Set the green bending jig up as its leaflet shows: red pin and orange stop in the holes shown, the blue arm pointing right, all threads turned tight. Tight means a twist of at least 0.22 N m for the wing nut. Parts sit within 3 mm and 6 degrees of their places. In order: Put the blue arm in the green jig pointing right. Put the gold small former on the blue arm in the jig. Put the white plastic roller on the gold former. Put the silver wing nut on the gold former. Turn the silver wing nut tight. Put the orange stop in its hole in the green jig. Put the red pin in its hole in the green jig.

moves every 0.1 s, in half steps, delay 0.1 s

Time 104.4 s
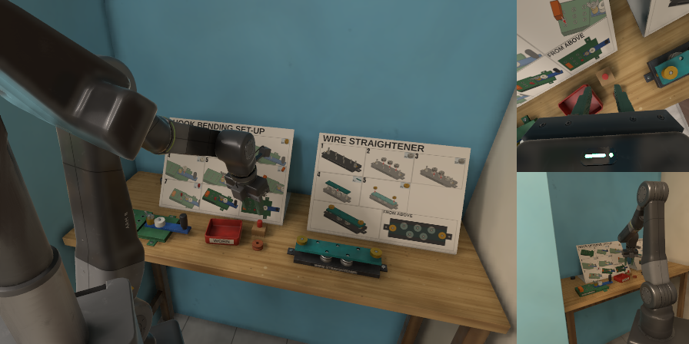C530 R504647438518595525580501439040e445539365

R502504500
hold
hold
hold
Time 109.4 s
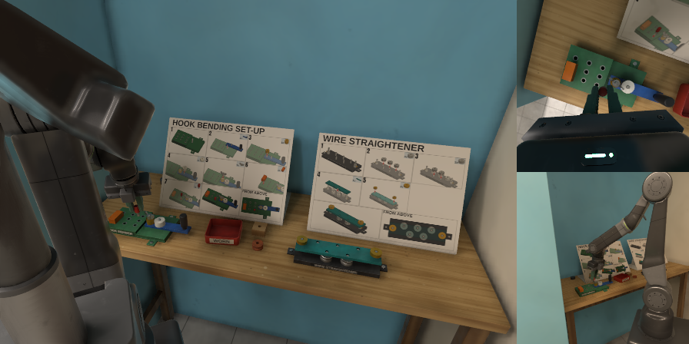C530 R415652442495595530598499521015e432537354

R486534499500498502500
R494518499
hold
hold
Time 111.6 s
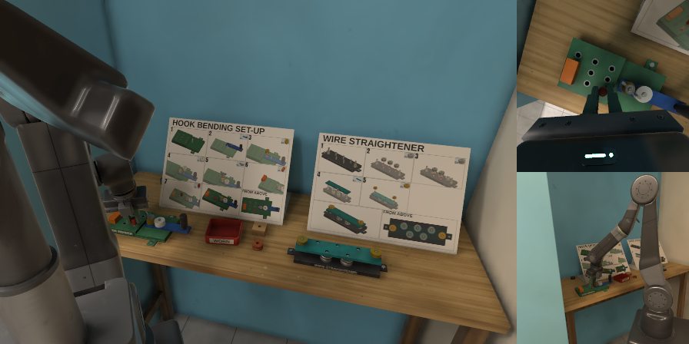C530 R413661442493595530597500523015e428538362

R500510500
hold
R500500500
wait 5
R500500498500500500511
hold
hold
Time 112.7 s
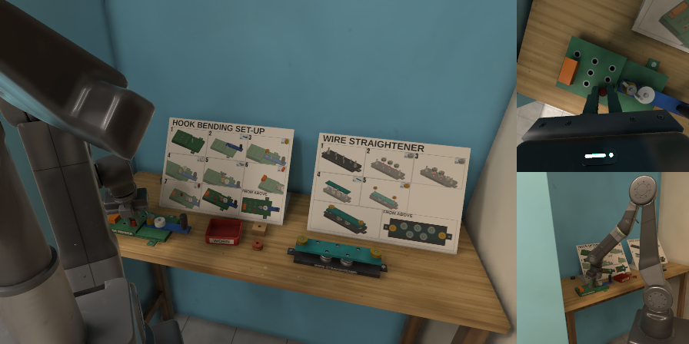C530 R413663442493595530597500523015e428539363

hold
hold
hold
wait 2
R502478498
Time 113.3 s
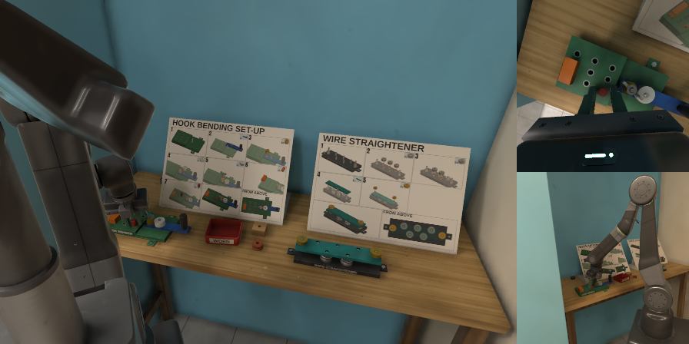C530 R413663442493595530597500523026e428539363

R501456494500500500540
R504438480500500500540
R509430465500500500540
R512432453500500500540
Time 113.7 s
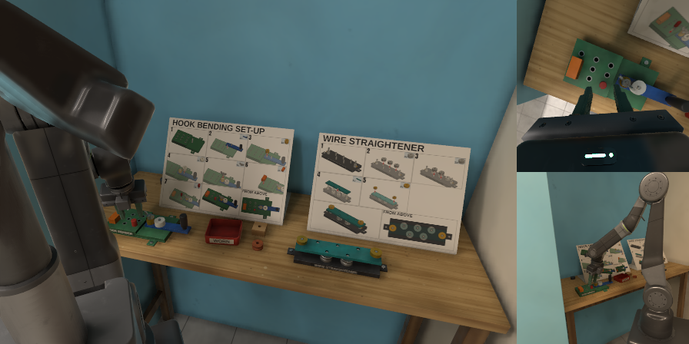C530 R414650438493595530597500523059e434537350

R513442449500500500521
R512454453
R508462461
R505470471
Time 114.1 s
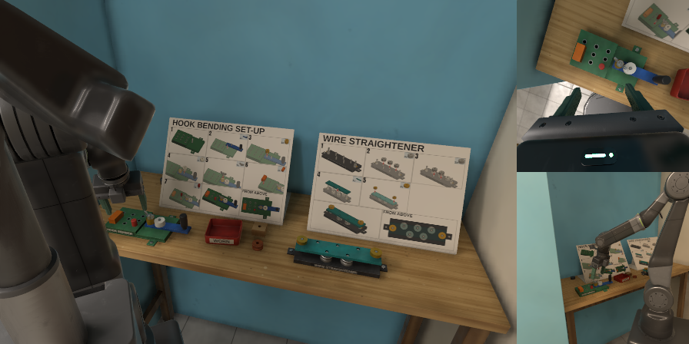C530 R417639428493595530597500523080e443538333

R504478482
R503488492
hold
hold
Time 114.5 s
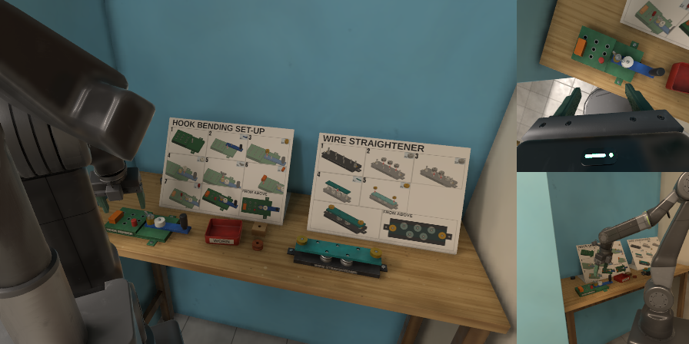C530 R418636425493595530597500523080e445539328

R498502500
hold
R500500500
hold
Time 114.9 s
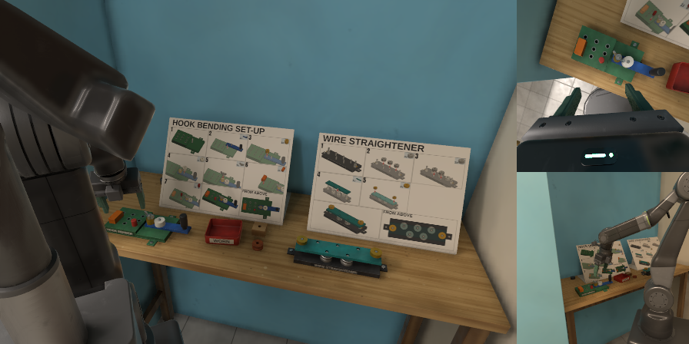C530 R417636425493595530597500523080e445539329

hold
hold
hold
hold
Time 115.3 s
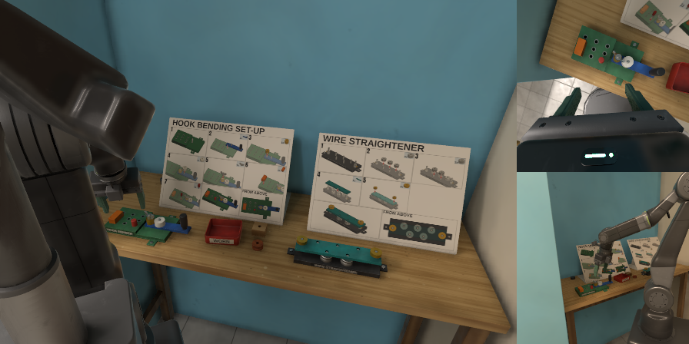C530 R417636425493595530597500523080e445539328

done
